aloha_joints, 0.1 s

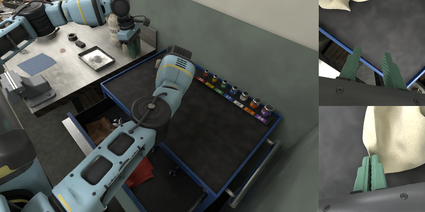R joints 97 -7 -89 28 104 -66 -42, 645 51 178, 13 42 -90, 95 -30 0, 2. L joints 106 32 -88 68 96 -85 -28, 603 211 264, 9 -18 -98, -90 -44 0, 36. Torso joints 496. Base. Camera 188 -381 761, 44 45 -78, 73 -69 1
[1.857, 0.560, -1.530, 1.187, 1.684, -1.484, -0.486, 0.32, 1.701, -0.114, -1.560, 0.486, 1.809, -1.151, -0.738, 0.02, 0.496, 0.000, 0.000, 0.000]

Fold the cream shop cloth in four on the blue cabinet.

[1.855, 0.559, -1.530, 1.186, 1.684, -1.482, -0.487, 0.32, 1.726, -0.044, -1.641, 0.646, 1.852, -1.113, -0.657, 0.00, 0.497, 0.000, 0.000, 0.000]
